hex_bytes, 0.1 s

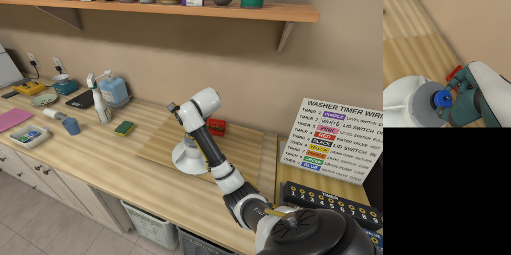R 16 464 535, -1 100 0, -10 0 100, 15, tips 15 26 124, 15 67 125, 6 44 63, -10 42 56, -22 42 51. Base. Head -35 40. Camera 1537, 0 65 76, 100 0 0

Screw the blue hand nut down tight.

8047F88027FE7FF98DFE8800800800800800800800800800800800800800800800800800800800800
